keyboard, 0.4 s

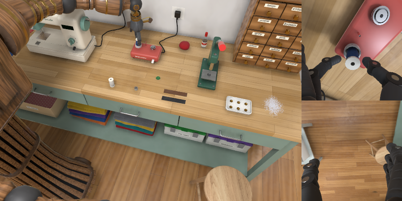R -41 770 29, 0 100 0, 27 0 96, 126, tips 0 -75 145, 23 74 147, 0 74 147, -23 74 147. L -90 886 1079, 0 100 0, 25 -1 -97, 41, tips 0 30 145, 23 -92 138, 0 -28 146, -23 -94 137. Camera 984, -1 82 58, 100 1 0

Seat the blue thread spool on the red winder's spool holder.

L> d5 r13 z2 index 0 -8 -7 ring 0 -4 -4
